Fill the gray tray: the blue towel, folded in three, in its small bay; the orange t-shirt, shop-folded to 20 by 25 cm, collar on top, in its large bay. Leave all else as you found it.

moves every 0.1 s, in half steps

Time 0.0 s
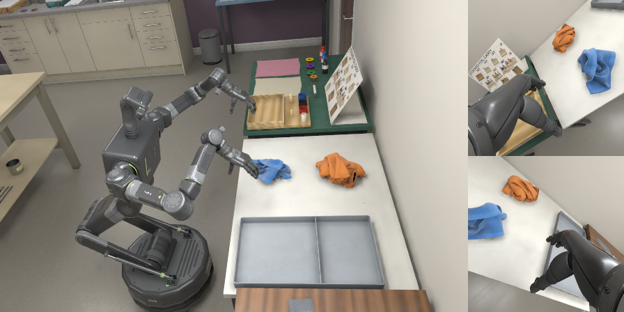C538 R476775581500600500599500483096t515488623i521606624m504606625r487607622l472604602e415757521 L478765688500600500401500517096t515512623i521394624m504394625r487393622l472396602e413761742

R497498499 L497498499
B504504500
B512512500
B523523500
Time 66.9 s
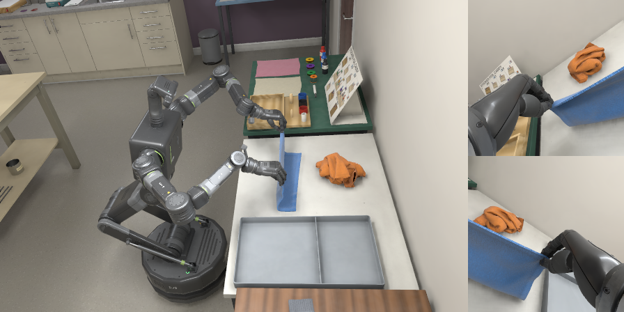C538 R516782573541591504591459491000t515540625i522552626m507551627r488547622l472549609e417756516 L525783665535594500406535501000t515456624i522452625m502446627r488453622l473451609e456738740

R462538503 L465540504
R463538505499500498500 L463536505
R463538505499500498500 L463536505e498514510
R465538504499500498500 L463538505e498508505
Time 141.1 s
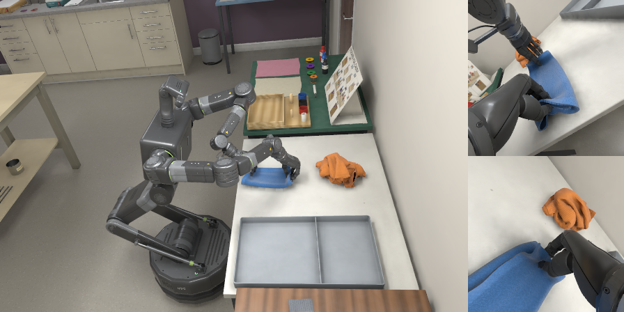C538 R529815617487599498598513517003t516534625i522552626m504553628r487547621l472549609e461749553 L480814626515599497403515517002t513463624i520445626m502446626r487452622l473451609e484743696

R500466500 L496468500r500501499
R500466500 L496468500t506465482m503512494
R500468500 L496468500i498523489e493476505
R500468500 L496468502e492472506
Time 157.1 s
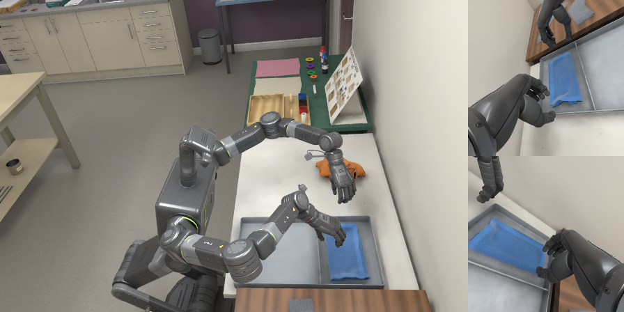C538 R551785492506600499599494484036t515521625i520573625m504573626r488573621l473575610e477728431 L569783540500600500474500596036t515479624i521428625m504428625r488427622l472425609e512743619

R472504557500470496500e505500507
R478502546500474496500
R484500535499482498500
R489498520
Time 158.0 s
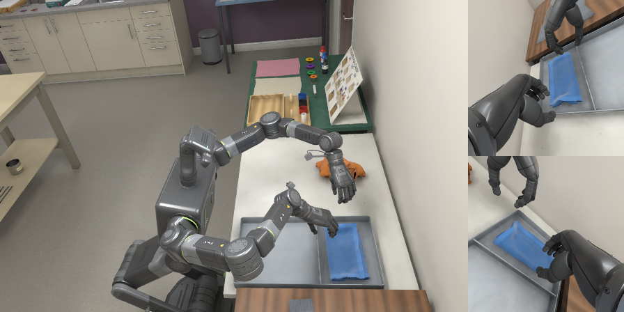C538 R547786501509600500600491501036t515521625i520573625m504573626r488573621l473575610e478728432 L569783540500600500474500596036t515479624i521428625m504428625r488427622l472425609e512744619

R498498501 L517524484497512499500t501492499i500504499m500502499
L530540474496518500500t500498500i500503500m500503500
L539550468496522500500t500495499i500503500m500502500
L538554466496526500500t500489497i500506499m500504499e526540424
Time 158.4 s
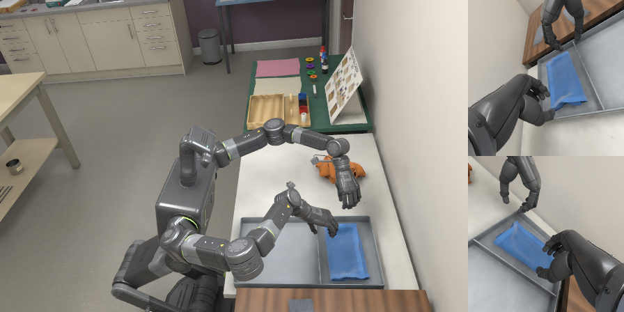C538 R547786501508600500600492501036t515521625i520573625m504573626r488573621l473575610e478728432 L574788537500600498482502598029t515475624i521431625m504430625r488430621l472428609e516749611

L535552470496528500500t500501500i500499500m500501500e519536418
L528546475495526498500i500498500
L520544481495526498500
L511542489495522498500m500499500
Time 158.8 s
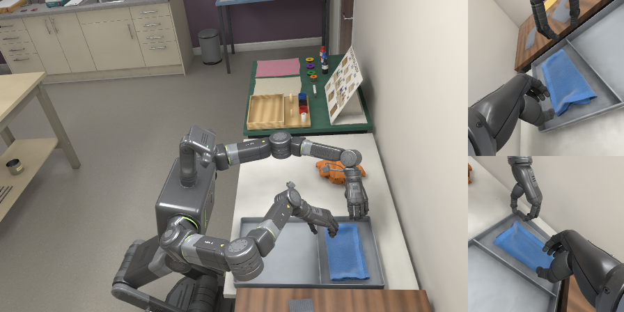C538 R547786501509600500600491501036t515521625i520573625m504573626r488573621l473575610e478728432 L581800530499600494503506600028t515474624i521431625m504431625r488430621l472428609e519756596

L505538496497516499500
L500534500499508498500
L497530499
L498530501
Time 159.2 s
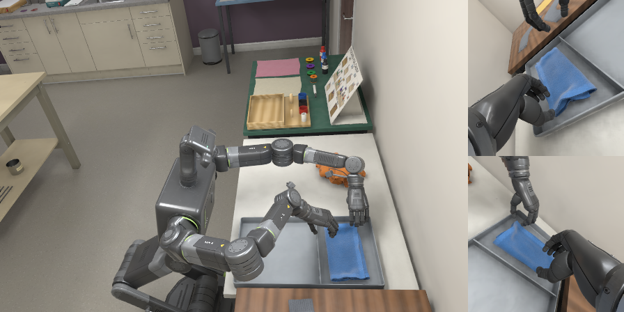C538 R547786501508600500600492501036t515521625i520573625m504573626r488573621l473575610e478728432 L582808530499600493510507599030t515475624i521431625m504431625r488430621l472428609e519761591

L498528501500500500500
L496526502
L496520502
L496516502
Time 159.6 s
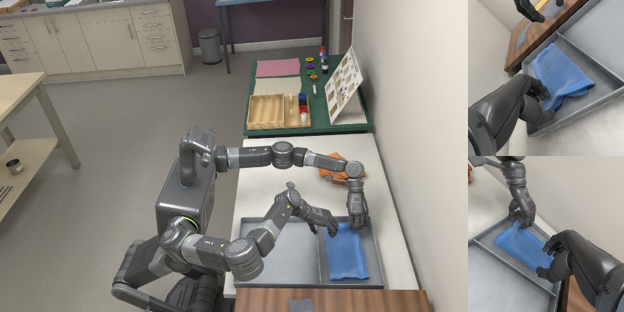C538 R547786501508600500600492501036t515521625i520573625m504573626r488573621l473575610e478728432 L582813530499600493510507599030t515475624i521431625m504431625r488430621l472428609e519764591

L498510501
hold
hold
L496496500
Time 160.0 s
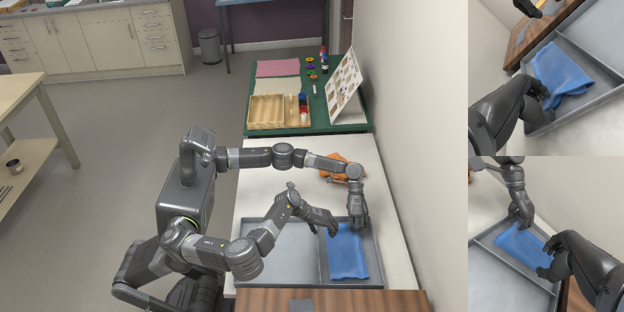C538 R547786501508600500600492501036t515521625i520573625m504573626r488573621l473575610e478728432 L582815530499600493510507599030t515475624i521431625m504431625r488430621l472428609e519765590

hold
hold
L496500502
L496504502
L497506499
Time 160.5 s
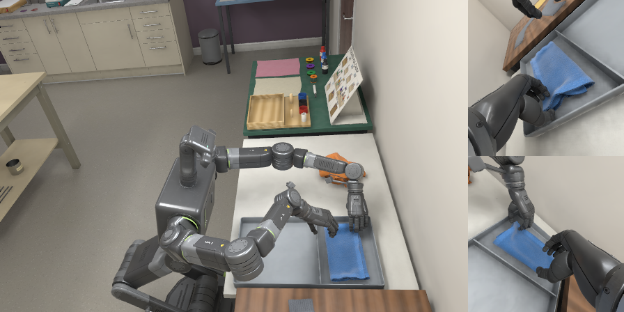C538 R547786501509600500600491501036t515521625i520573625m504573626r488573621l473575610e478728432 L582815530499600493510507599030t515475624i521431625m504431625r488430621l472428609e519765591

L497508499
L496508500
L496508502
L496506502
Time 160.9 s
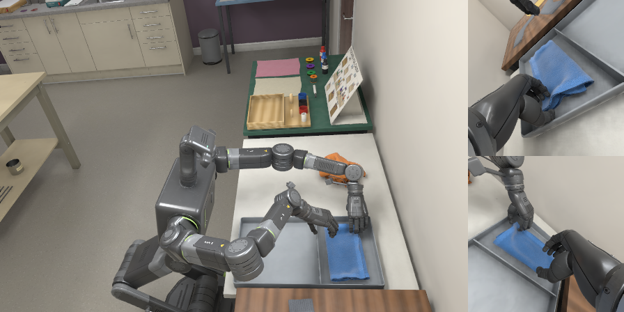C538 R547786501508600500600492501036t515521625i520573625m504573626r488573621l473575610e478728432 L582817530499600493510507599030t515475624i521431625m504431625r488430621l472428609e519766590

hold
Li500500501
Lm500500501
hold
Li500499500
hold
Lt500498500i500504500m500503500r500502500l500503500
L497502499t500496500i500505500m500505500r500504500l500505500
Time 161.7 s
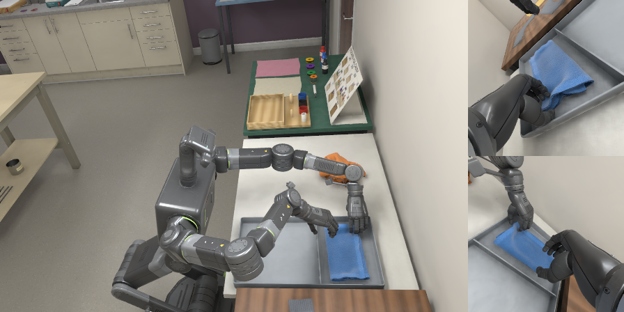C538 R547786501508600500600492501036t515521625i520573625m504573626r488573621l473575610e478728432 L582817529499600493510507599029t515475624i521431625m504431625r488430621l472428609e519767590

Li500506500m500505500l500505500
L497502497t500497501i500506500m500505500r500504500l500505500
L497502497t500497501i500506500m500505500r500504500l500505500
L497502497t500496500i500507500m500505500r500504500l500505500
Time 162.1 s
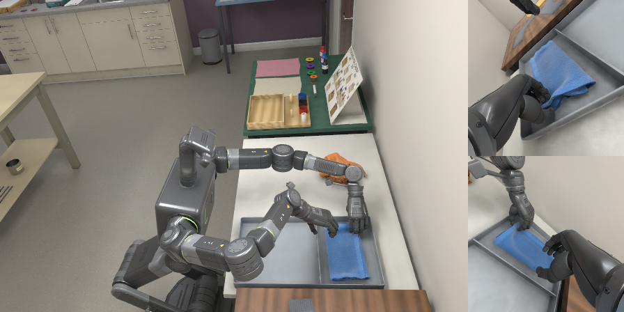C538 R547786501509600500600491501036t515521625i520573625m504573626r488573621l473575610e478728432 L582817528499600492510508599018t515471625i521438626m504438625r488436621l472436609e519767589

L497502499t500494500i500507500m500505500r500504500l500505500
L497502499t500494499i500507499m500505500r500504500l501505500
L497502497t500495500i500508499m500505500r499504500l501505500
L497502497t500494500i500508499m500505500r500504500l500505500
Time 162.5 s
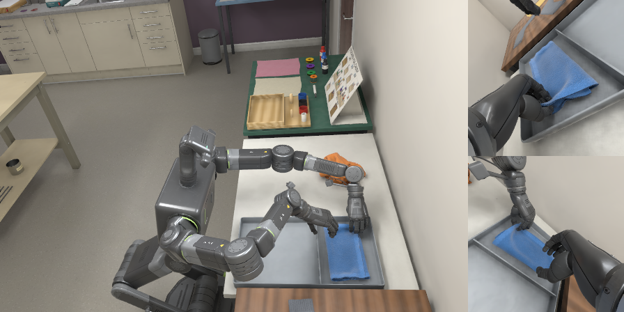C538 R547786501509600500600491501036t515521625i520573625m504573626r488573621l473575610e478728432 L582817527499600493510508599007t515466625i521445626m504444625r488441621l473442609e519766588

L497502497i500507499m500505500r500504500l500505500
L497502497t500496499i500507498m500506500r500504500l500505500
L496502495i500503499m500506500r500504500l500505500
Lm500507499r500504500l500504500
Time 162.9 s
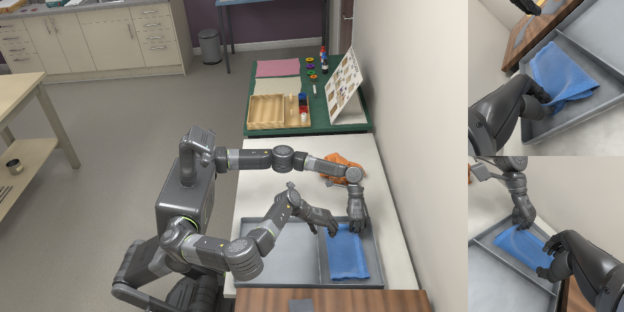C538 R547786501509600500600491501036t515521625i520573625m504573626r488573621l473575610e478728432 L582817526500600493510507599005t515468626i522449626m504448626r488446621l472448609e519766587

Lt501480494i499509496m500503497r500507500
L497502503t503467487i498516493m501506495
Lt504458480i497521490m501508494
L496500502r500502500
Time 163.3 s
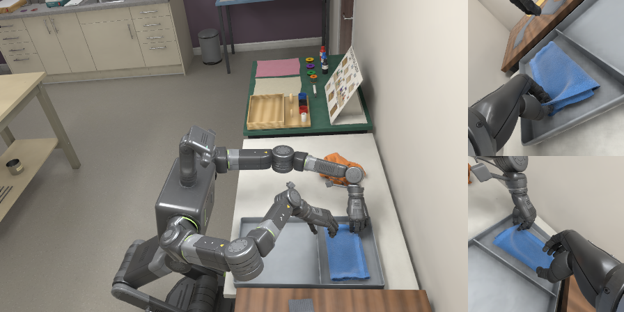C538 R547786501508600500600492501036t515521625i520573625m504573626r488573621l473575610e478728432 L582817526499600493510507599002t515465625i520448626m504449625r487452621l472451609e519766587

hold
hold
hold
L496494502
L498492501
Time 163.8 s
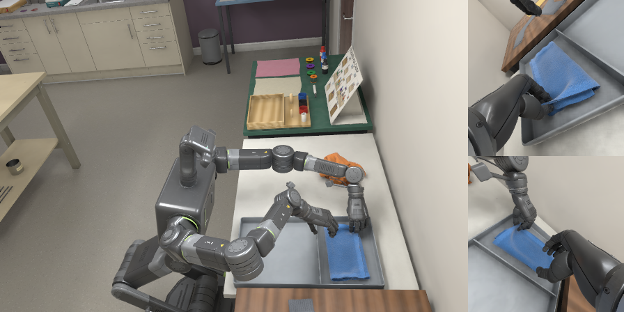C538 R547786501508600500600492501036t515521625i520573625m504573626r488573621l473575610e478728432 L582817526499600493510507599001t515464625i522447626m504449625r487453622l472451609e519766587

L498486501
L500482500
L501476502
L501476502
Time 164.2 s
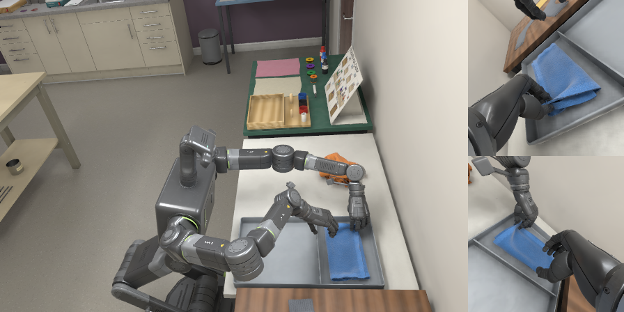C538 R547786501509600500600491501036t515521625i520573625m504573626r488573621l473575610e478728432 L583814526499600493510507599001t515464625i522447626m504449625r487453622l472451609e519765586

L501474502
L500476500
L500476500
L500478500
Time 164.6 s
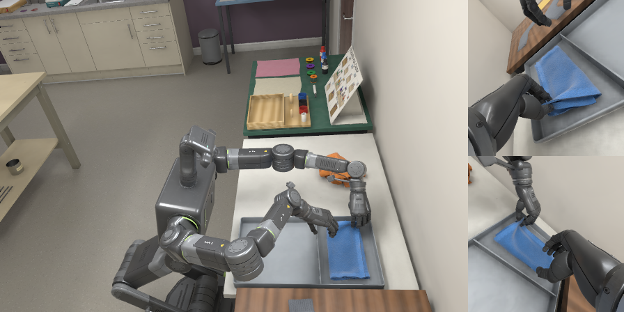C538 R547786501509600500600491501036t515521625i520573625m504573626r488573621l473575610e478728432 L583809526499600493510507599001t515464625i522447626m504449625r487453622l472451609e519763584

L500480500
L498484501
hold
hold
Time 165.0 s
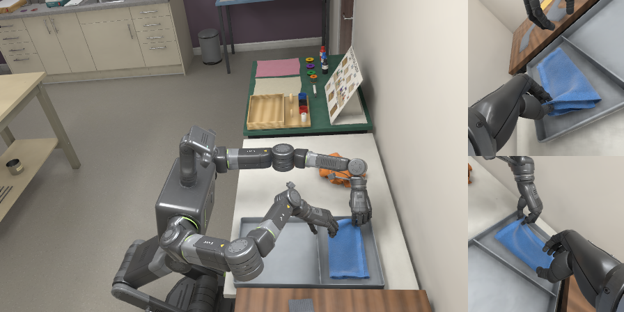C538 R547786501509600500600491501036t515521625i520573625m504573626r488573621l473575610e478728432 L584807526499600493510507599001t515464625i522447626m504449625r487453622l472451609e519761583

L496498502
hold
hold
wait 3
L494498502
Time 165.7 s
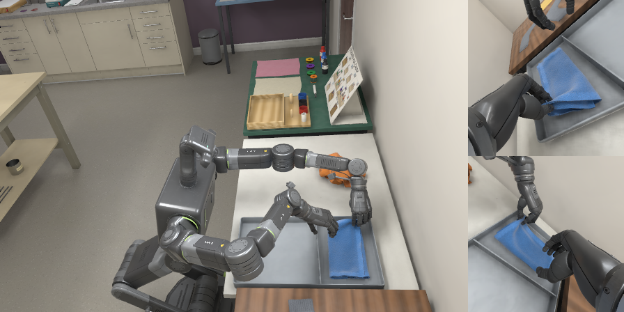C538 R547786501509600500600491501036t515521625i520573625m504573626r488573621l473575610e478728432 L584807526499600493510507599001t515464625i522447626m504449625r487453622l472451609e519761583

hold
hold
hold
L496502502499498498500
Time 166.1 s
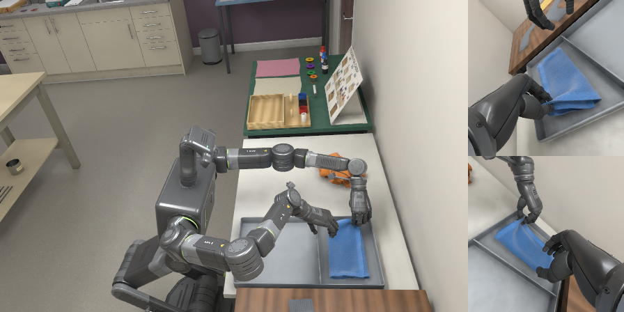C538 R547786501509600500600491501036t515521625i520573625m504573626r488573621l473575610e478728432 L584807526499600493510507599001t515464625i522447626m504449625r487453622l472451609e519761583

L498506501498496496500
L500510500498494494500
L501512497499494492500
L501514497498494490500
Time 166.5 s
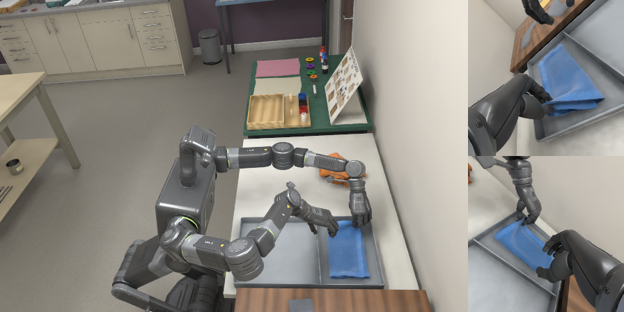C538 R547786501508600500600492501036t515521625i520573625m504573626r488573621l473575610e478728432 L584809526503600492507508599001t515464625i522447626m504449625r487453622l472451609e519763588

L501514497497494493500
L501514497496496495500
L500514496498498494500
L501516497498498494500
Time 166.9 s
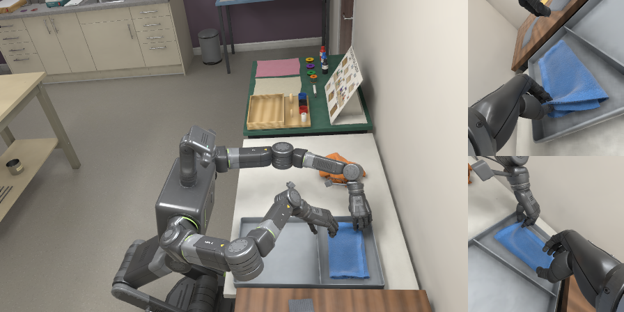C538 R547786501508600500600492501036t515521625i520573625m504573626r488573621l473575610e478728432 L585813525508599490505509599001t515464625i522447626m504448625r487453622l472451609e519765592

L502516499498498496500
L500514500499498498500
L499508498499498498500
L497502499
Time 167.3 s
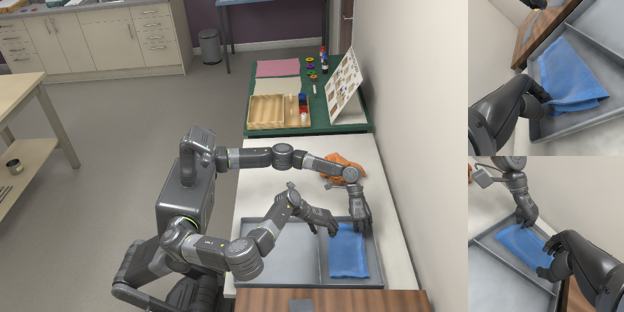C538 R547786501508600500600492501036t515521625i520573625m504573626r488573621l473575610e478728432 L586816524510599490503510599001t515464625i522447626m504448625r487453622l472451609e519767592

hold
hold
L496496502t504466484i497520492m501507496r500498500l500498500
L497496503t502484493i499503498m500497499r499489501l498492501
L498494505t500505498i499488499m500485500r499485501l499482501
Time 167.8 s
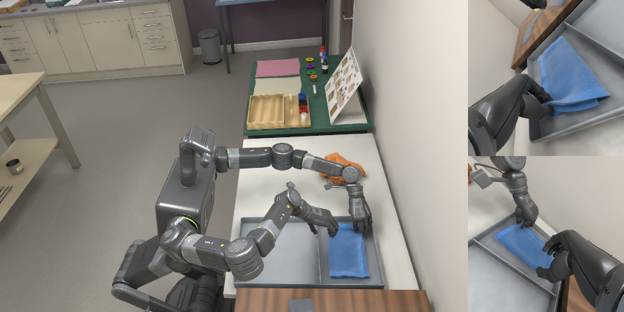C538 R547786501508600500600492501036t515521625i520573625m504573626r488573621l473575610e478728432 L586816525510599490503510599002t516464625i522448626m504448625r487452622l472450609e519767593

L498492505t499513499i499482499m500487499r500482501l500481500
L498492505t500515500i499483499m500485500r501489499
L498494505m500492500r501491499l501492499
L497494508t500503501i500498500m500496501
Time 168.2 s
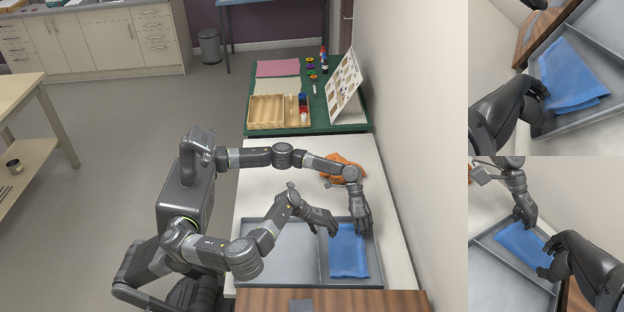C538 R547786501508600500600492501036t515521625i520573625m504573626r488573621l473575610e478728432 L586815526510599490503510599031t515476624i521430625m504431625r487433622l472430609e519767594

L498494510l501498500
L498492510t500499500
L499492509
L499492507
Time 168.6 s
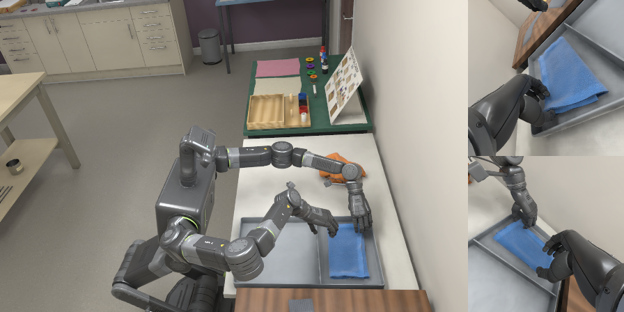C538 R547786501508600500600492501036t515521625i520573625m504573626r488573621l473575610e478728432 L586814527510599490503510599033t515477625i521430625m504429626r488429622l473427609e519767595

L499490507e500490500
L499482507
L499474507
L497466508
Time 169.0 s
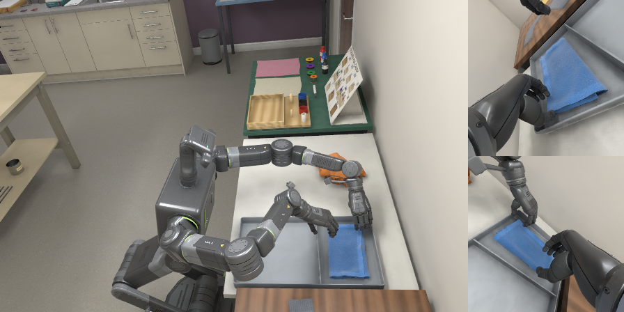C538 R547786501508600500600492501036t515521625i520573625m504573626r488573621l473575610e478728432 L587811529510599489503510599033t515477624i521430625m504429626r488429622l473427609e519764596

L497460508
L497458508501494502500
L495458509502486504500
L492458512502476504500
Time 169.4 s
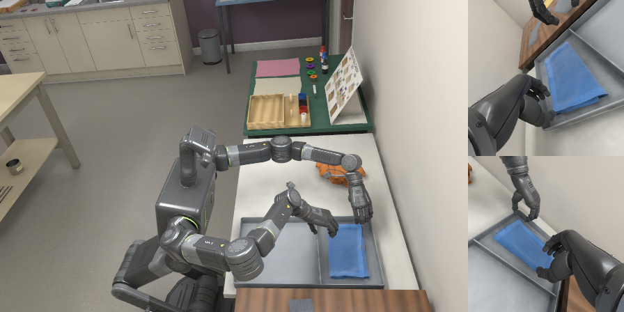C538 R547786501508600500600492501036t515521625i520573625m504573626r488573621l473575610e478728432 L586805530509599490501510600033t515477624i521430625m504429626r488429622l473427609e519761599

L487458516504470505500
L481458521505466507500e490462548
L474456522503466507500e488458549
L468456527503466507500
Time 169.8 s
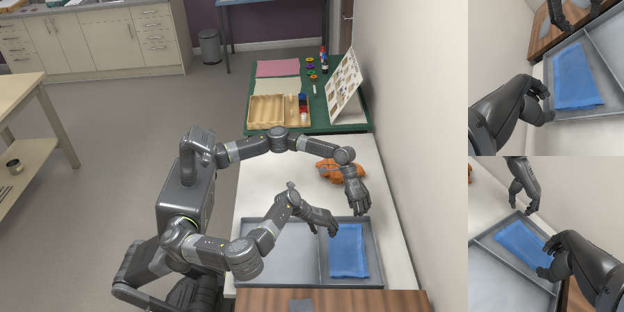C538 R547786501508600500600492501036t515521625i520573625m504573626r488573621l473575610e478728432 L584797533507600495480507598033t515477624i521430625m504429626r488429622l473427609e517753609

L464456528503468507500
L460454533503466507500
L458452533503466507500
L453450537503466507500
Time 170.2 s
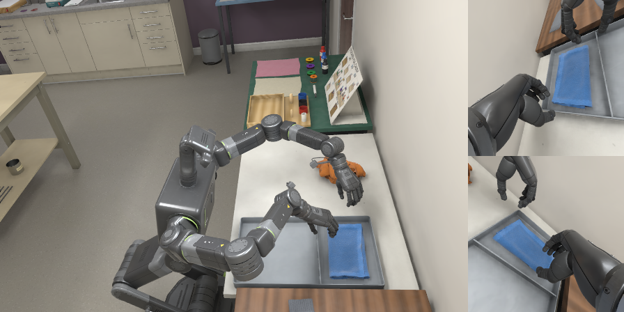C538 R547786501508600500600492501036t515521625i520573625m504573626r488573621l473575610e478728432 L577788539503600498458504591033t515477624i521430625m504429626r488429622l473427609e512745620

L454452535503470507500e469456544
L468468522502480506500
L486486508
hold
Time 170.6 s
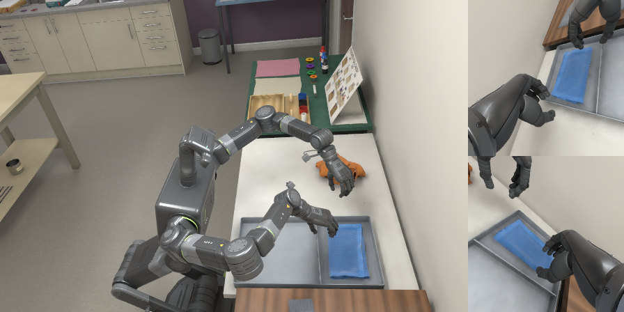C538 R547785501509600500600491501036t515521625i520573625m504573626r488573621l473575610e478728432 L570781545500600500442500582033t515477624i521430625m504429626r488429622l473427609e508739626

hold
L497498499
hold
hold
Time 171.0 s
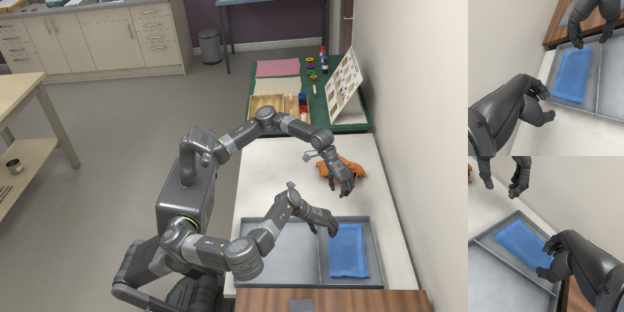C538 R547786501508600500600492501036t515521625i520573625m504573626r488573621l473575610e478728432 L570781545499600500443500582033t515477624i521430625m504429626r488429622l473427609e508739626

L497496499
L499496498
hold
hold
hold
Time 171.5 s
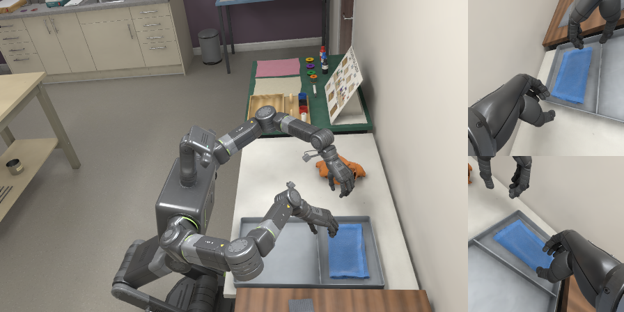C538 R547786501508600500600492501036t515521625i520573625m504573626r488573621l473575610e478728432 L570781545499600500443500582033t515477624i521430625m504429626r488429622l473427609e508739626

B500502500
B499508500
B499516500
B498525500
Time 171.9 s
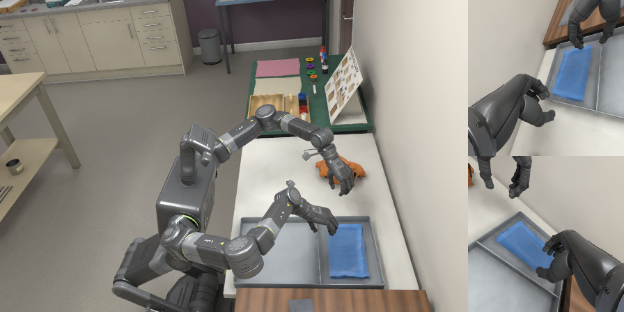C538 R547786504509600500600491501036t515521625i520573625m504573626r488573621l473575610e479728435 L570781549500600500443500582033t515477624i521430625m504429626r488429622l473427609e508739629

B498534500
B497542500
B497548500
B496553500
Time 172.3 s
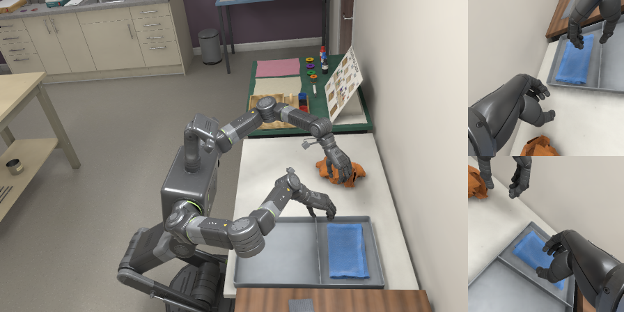C538 R549786524509600500600491501036t515521625i520573625m504573626r488573621l473575610e480728452 L572781568499600500443500582033t515477624i521430625m504429626r488429622l473427609e510739646

B496558500
B496562500
B496566500
B496567500
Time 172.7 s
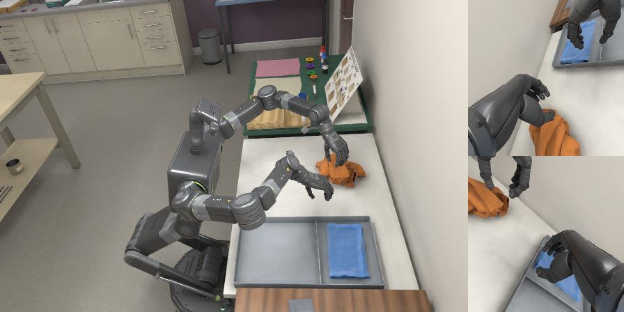C538 R552786547509600500600491501036t515521625i520573625m504573626r488573621l473575610e483728478 L575781591500600500443500582033t515477624i521430625m504429626r488429622l473427609e512739672

B496568500
B495567500
B495566500
B496563500
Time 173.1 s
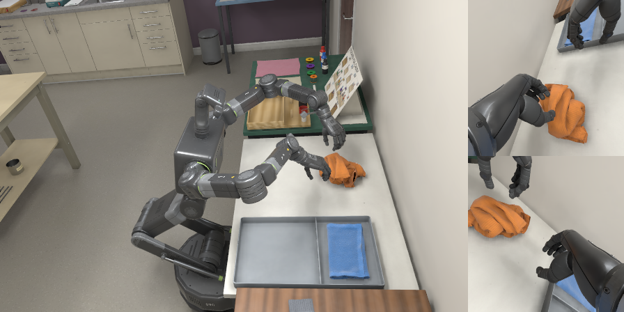C538 R555786579508600500600492501036t515521625i520573625m504573626r488573621l473575610e486728507 L578781624499600500443500582033t515477624i521430625m504429626r488429622l473427609e515739701

B497558500
L498498496502500499500 B496554500
B496548499
B497541499
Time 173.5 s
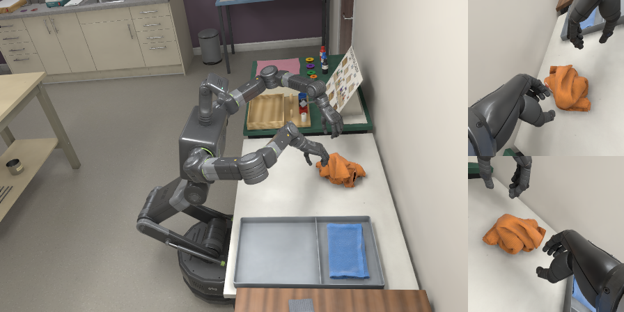C538 R557786599508600500600492500036t515521625i520573625m504573626r488573621l473575610e488728530 L580781644500600500443500582033t515477624i521430625m504429626r488429622l473427609e518739724

B498533500
B499525500
B499517500
B499508500
